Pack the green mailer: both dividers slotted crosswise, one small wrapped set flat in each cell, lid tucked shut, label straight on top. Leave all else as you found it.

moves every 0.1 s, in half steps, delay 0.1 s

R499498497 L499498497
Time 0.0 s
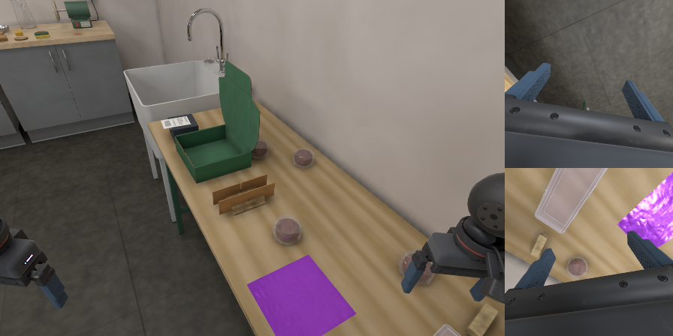C538 R587625319500600500401500510110e646589207 L411622311500600500401500510110e313587233

hold
B502501499
R501496498 L501496498 B504503499
B506505498
B508506498
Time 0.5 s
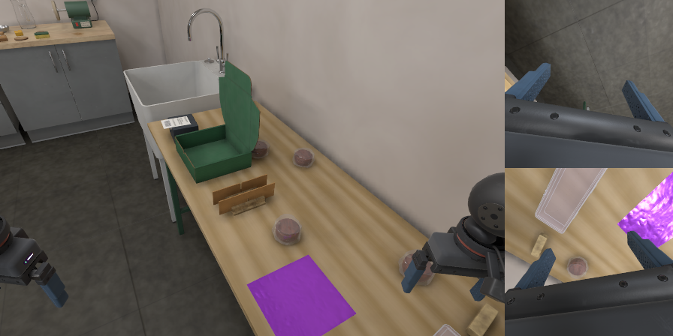C538 R588625319500600500401500510110e645589208 L411621312500600500401500511110e313587234

B510507497
B512508497
B514510496
B515511496
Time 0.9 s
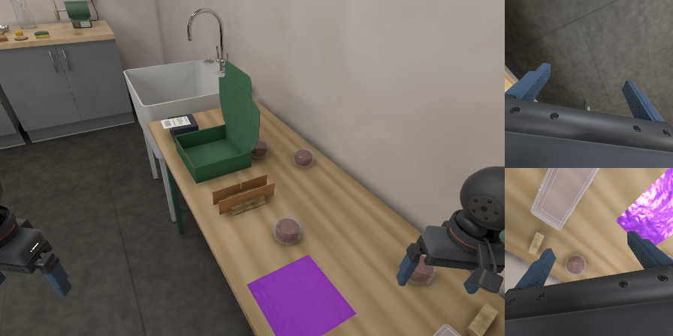C538 R586625323500600500401500511110e644589211 L409621317500600500401500511110e311587240

B517513495
B519514495
B521516494
B523516494
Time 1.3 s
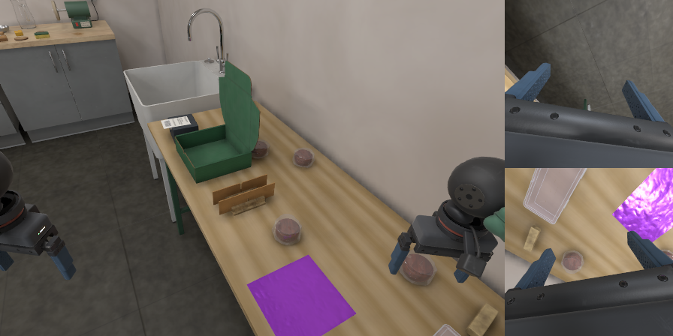C538 R585625329500600500401500513110e640589216 L408621325500600500401500513110e308587250

B525518493
B526519492
B527520492
B529520492
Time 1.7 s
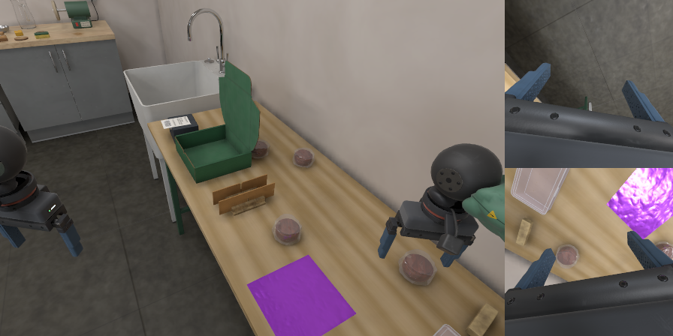C538 R583625338500600500401500515110e636589224 L405622338500600500401500515110e305587264

B530522492
B531523491
B532523491
B533524491
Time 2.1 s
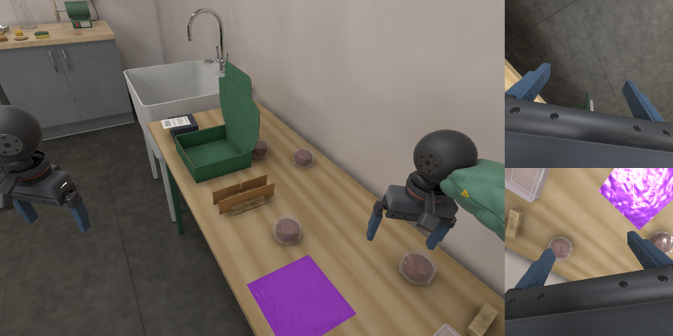C538 R580625348500600500401500517110e630589233 L403621353500600500401500517110e300587282

B535525490
B536526489
B537527490
B537527490
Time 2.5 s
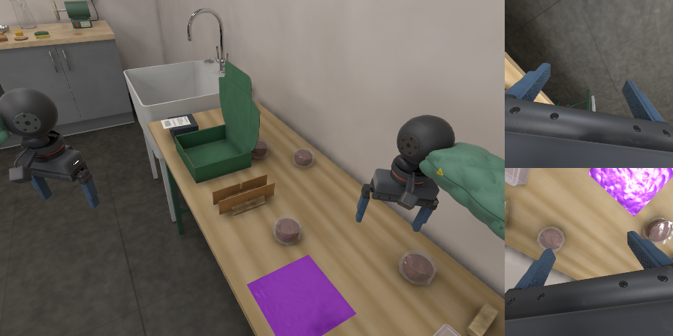C538 R577625360500600500402500520110e624589244 L401621370500600500402500520110e296587302

B538527489
B539528489
B539528489
B540528489
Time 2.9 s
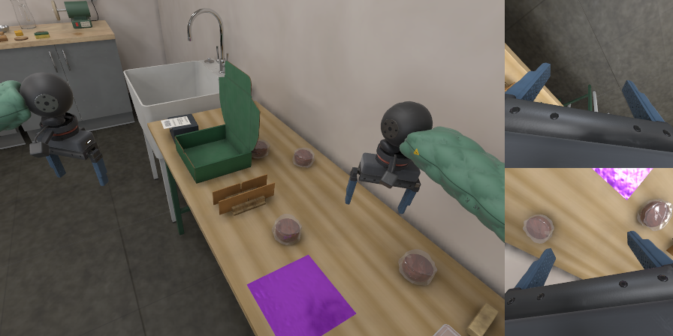C538 R575625374500600500403500523110e618589257 L398621389500600500403500523110e292587325

B539528489
B539529489
B540529488
B540528489
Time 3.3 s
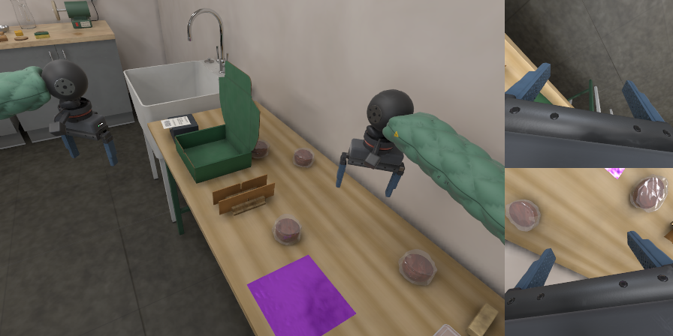C538 R573625389500600500403500526110e612589270 L397622410500600500404500526110e288587349

B540528489
B539528489
B539528489
B538528489
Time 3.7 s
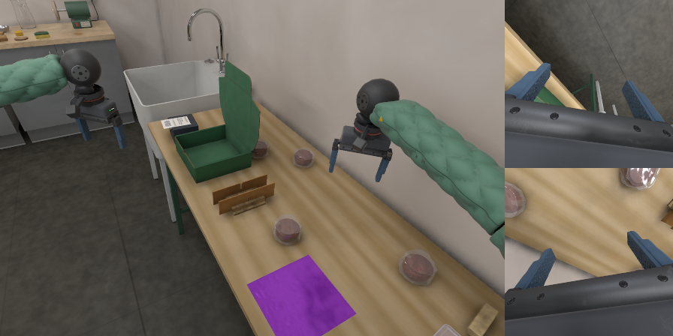C538 R571625404500600500404500529110e607589283 L396622431500600500404500530110e285587373

B538528489
B538527489
B537526490
B536526490
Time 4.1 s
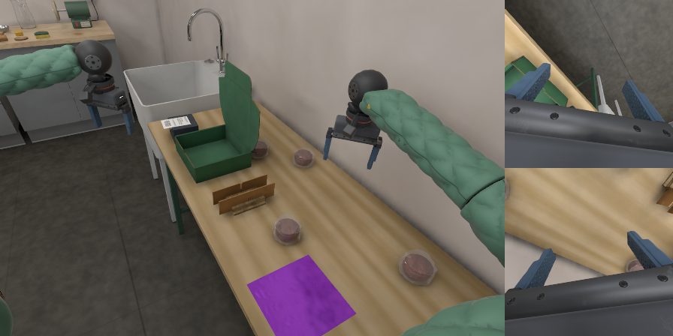C538 R570625417500600500405500532110e602589296 L396622450500600500405500533110e283587396

B534525490
B534524490
B533524491
B531523491
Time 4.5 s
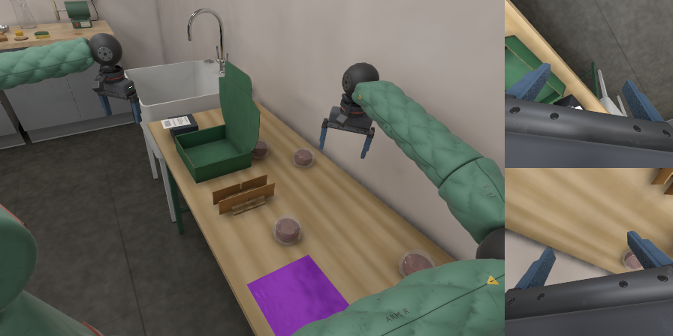C538 R570625430500600500406500535110e598589308 L396621468500600500406500535110e282587417

B530522491
B529521492
B527519493
B526519493
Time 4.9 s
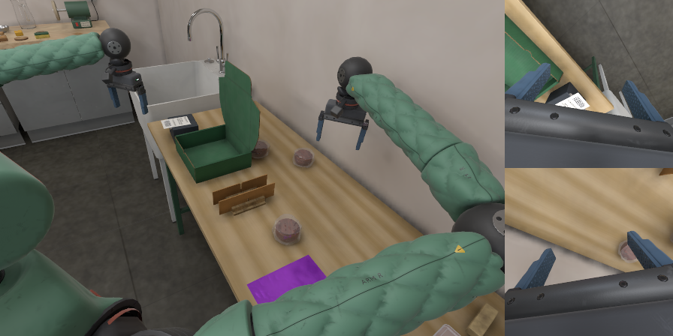C538 R569625442500600500407500538110e594589318 L397622483500600500407500538110e282587435

B524517493
B523516493
B521515494
B518514495
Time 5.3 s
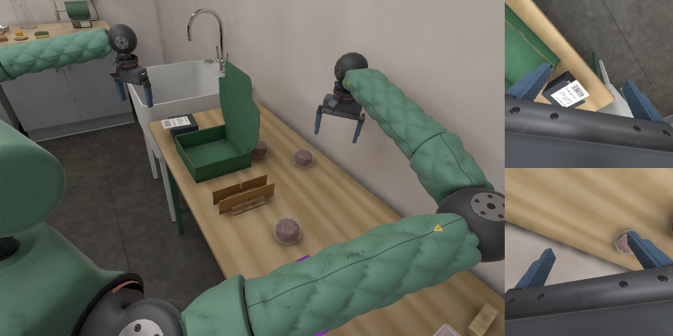C538 R569625451500600500408500540110e592589327 L398622496500600500408500540110e282587450

B517512495
B515511496
B514510496
B512509497
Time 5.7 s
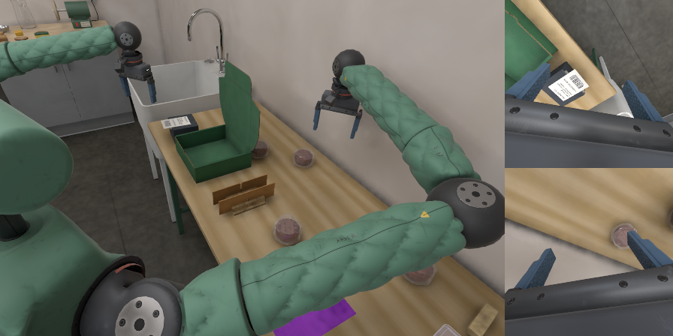C538 R569625457500600500409500541110e590589333 L399621505500600500409500541110e282587461

B510507497
B507506498
B505504498
B504503499
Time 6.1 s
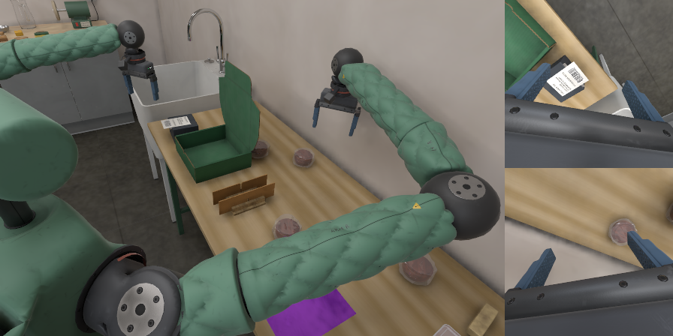C538 R570625461500600500409500542110e589589337 L400622510500600500409500542110e282587467

hold
hold
hold
hold
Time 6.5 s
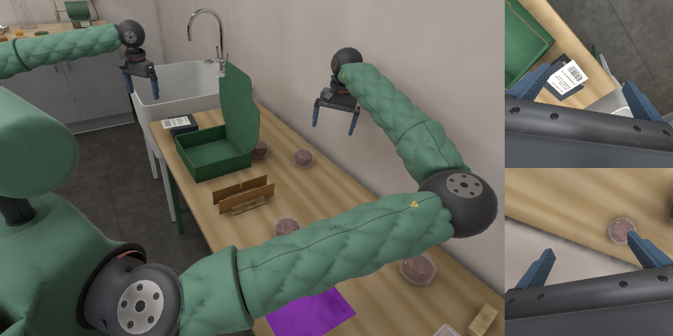C538 R570625462500600500409500542110e589589338 L400622512500600500409500542110e282587469

L517504480500504500460
L538512460500508500460
L558518439500512500460
L567520429500514500460e549488524
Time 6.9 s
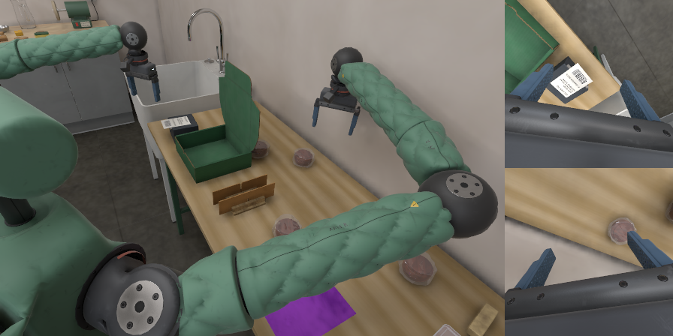C538 R570625462500600500409500542110e589589338 L403623508500600500410500544091e284587470

L571522424500516500460e555484524
L571522424500516500472e560490528
L573524423500516500500e566490530
L573524423500514500500e570488529
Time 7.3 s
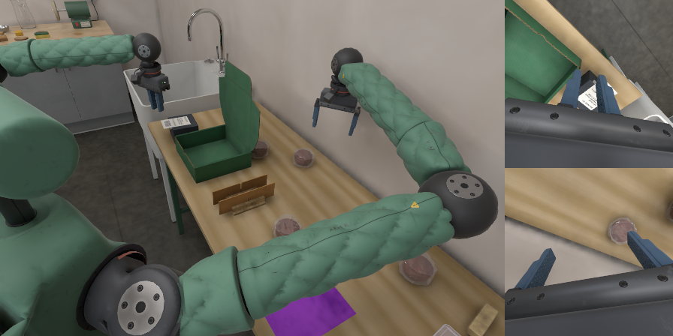C538 R570625462500600500409500542110e589589338 L418628493499600500416499554024e294584474

L571522422499514497500e573492528
L571522424499516497500e576492526
L571522424500516500500e582490526
L571522424500514500500e586492526
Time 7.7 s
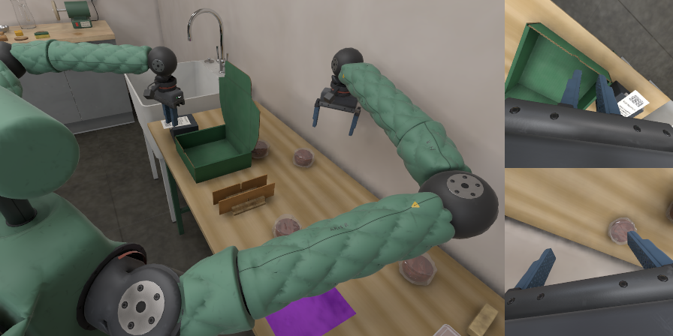C538 R570625462500600500409500542110e589589338 L434633477500600500422500563024e308580479

L571522422498516499500e589496524
L571522424499516497500e590496521
L571524424501516498500e597498519
L571524424501516498500e600500515
